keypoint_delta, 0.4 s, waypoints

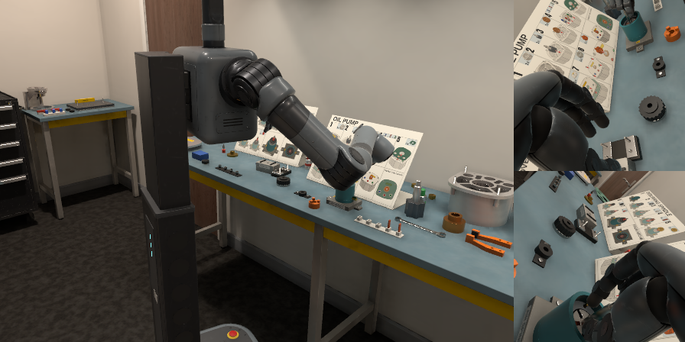R 330 520 1374, 0 95 31, -48 -27 83, 4, tips 17 32 123, 25 62 125, 6 43 74, -13 40 66. L 18 404 1680, 0 100 -1, -94 0 33, 35, tips 17 -21 124, 26 -72 125, 6 -72 125, -13 -41 67. Base. Camera 1443, 0 34 94, 100 -1 0

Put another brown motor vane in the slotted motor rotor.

R512459479500502493497500501t500499500i500500500m500500501r500500500 L500500500496500502504500499t500500500i500500500r500500500 B500500500
